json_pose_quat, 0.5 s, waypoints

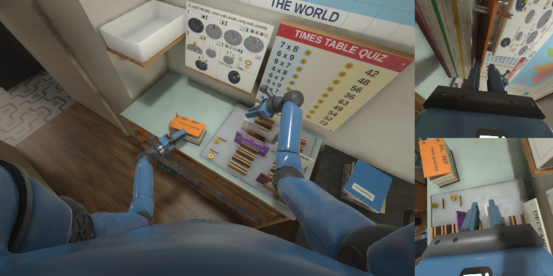R 664 -158 164, 30 57 -77, 88 -47 0, 24. L 563 167 94, 72 -70 1, 0 0 100, 20. Base. Camera 99 6 821, 52 4 -85, 8 -100 0
{"right": {"position": [0.664, -0.158, 0.164], "rotation": [0.178, -0.805, -0.485, -0.292], "gripper": 0.024}, "left": {"position": [0.563, 0.167, 0.094], "rotation": [0.653, 0.649, 0.274, 0.276], "gripper": 0.020}, "base": [0.000, 0.000, 0.000]}

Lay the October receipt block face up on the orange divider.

{"right": {"position": [0.665, -0.156, 0.141], "rotation": [0.177, -0.805, -0.485, -0.293]}, "left": {"position": [0.527, 0.160, 0.130], "rotation": [0.654, 0.649, 0.274, 0.276]}}
